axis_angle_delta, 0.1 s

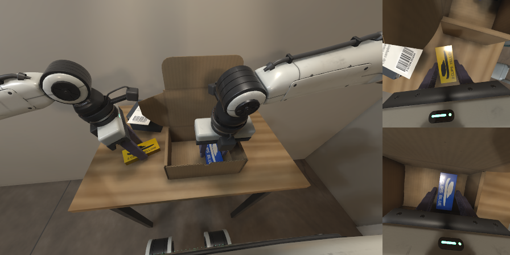R 372 -103 23, 20 -1 -98, 0 -100 1, 62. L 409 138 21, 8 -19 -98, -92 -39 0, 51. Base. Head -6 47. Camera 150 -8 384, 68 -7 -73, -10 -99 0

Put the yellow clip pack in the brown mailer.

right position: 0.1 0.0 1.3; rotation: 0.08 -0.98 -0.19 0.1
left position: -0.1 0.0 1.0; rotation: 0.01 0.01 1.00 0.2; gripper: 4.7
base: 0.0 0.0 0.0
